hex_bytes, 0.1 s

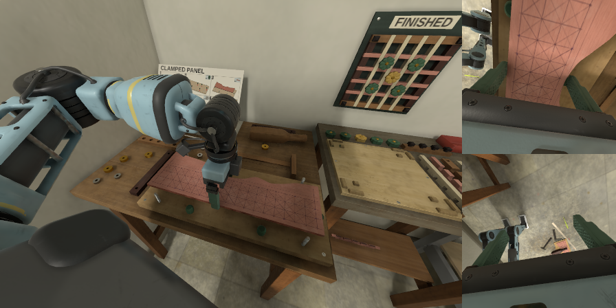R 464 273 -66, 0 100 0, 88 1 -47, 110. L -22 346 256, -1 100 -1, 29 1 96, 100. Base. Head 29 41. Camera 1228, 0 66 75, 100 0 0

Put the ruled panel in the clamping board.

80080080080080080000080480C84D7FD7EA7E42EC800800800800800
